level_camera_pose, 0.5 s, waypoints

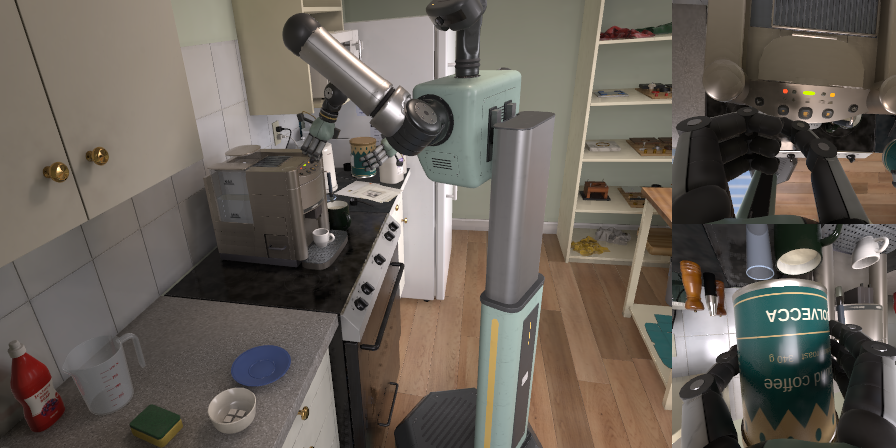R 69 513 1758, -91 40 -4, 4 1 -100, 92, tips 0 -55 145, 23 54 147, 0 55 146, -23 53 147. L -114 417 1488, -42 90 14, 33 1 94, 0, tips 0 0 145, 23 -11 108, 0 -11 109, -23 -11 108. Base. Camera 790, -3 41 91, 100 9 0
R517628689409540496504501400092t500500500i500500500m500500500r500500500 L472604622458590514533501594000t500500500i500500500m500500500r500500500 B500500500

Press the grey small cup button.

R517628689409540496504501400077t500538495i500477499m500477500r500476499 L469610623458590514533501594000m500499500r500500501
